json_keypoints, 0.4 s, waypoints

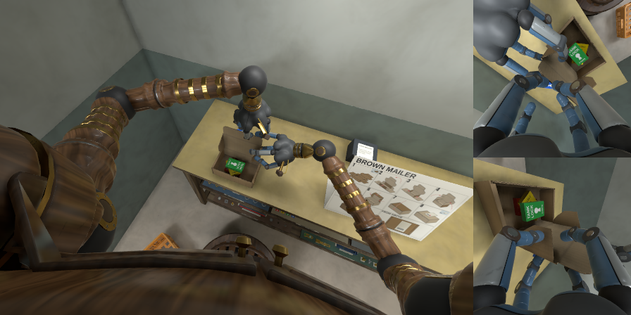R 561 22 179, 16 83 -53, 74 25 62, 52, tips 0 -36 179, 36 0 179, 0 36 178, -36 0 179. L 582 57 282, 15 -4 -99, -97 16 -16, 62, tips 0 12 179, 23 0 179, 0 -70 179, -27 0 179. Base. Camera 100 14 916, 48 11 -87, 22 -98 0
{"right": {"points": [541.8, -77.8, 243.0, 534.1, 12.9, 157.0, 587.7, 31.2, 201.7], "thumb": [0.0, -36.0, 178.6], "index": [35.8, 0.3, 178.5], "middle": [-0.1, 35.8, 178.5], "ring": [-36.0, -0.4, 178.5]}, "left": {"points": [563.1, 61.7, 400.3, 541.6, 64.2, 275.3, 621.7, 50.7, 288.3], "thumb": [0.0, 12.3, 179.2], "index": [22.7, 0.2, 179.3], "middle": [0.2, -69.5, 179.4], "ring": [-27.1, -0.2, 178.8]}, "base": [0.0, 0.0, 0.000]}

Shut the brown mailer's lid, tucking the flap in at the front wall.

{"right": {"points": [542.6, -75.8, 243.2, 535.0, 15.0, 157.3, 588.5, 33.1, 201.8], "thumb": [0.0, -36.2, 178.8], "index": [35.7, 0.3, 178.6], "middle": [0.0, 35.6, 178.5], "ring": [-35.9, -0.4, 178.5]}, "left": {"points": [563.4, 62.3, 395.2, 541.4, 65.7, 270.3, 621.8, 52.0, 283.1], "thumb": [0.0, 13.0, 179.2], "index": [29.0, -0.6, 179.4], "middle": [0.2, -69.9, 179.5], "ring": [-19.1, 0.0, 179.0]}}
